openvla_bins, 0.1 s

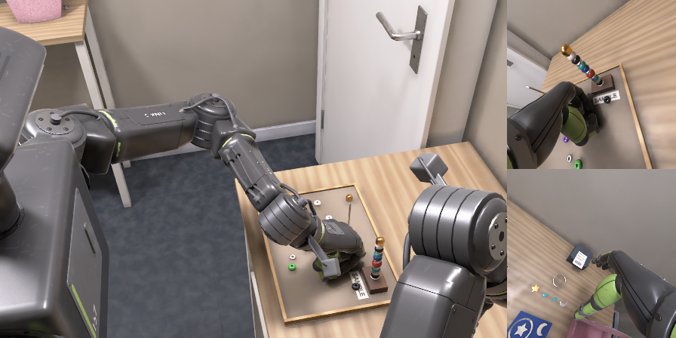R 279 166 609, 5 74 67, 98 -15 9, 96, tips 15 -12 123, 21 106 124, 4 106 125, -13 107 122, -28 104 102. L 158 192 1031, 6 74 67, -87 37 -33, 2, tips 17 -34 106, 18 -58 107, 6 -44 67, -10 -40 59, -21 -39 54. Base. Camera 853, -5 -74 -67

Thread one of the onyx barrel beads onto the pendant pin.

128 128 128 128 128 128 255 128 128 128 128 128 128 128 128 128 128 128 128 128 128 128 128 127 126 128 128 128 0 128 128 128 128 128 128 128 128 128 128 128 128 128 128 128 128 128 128
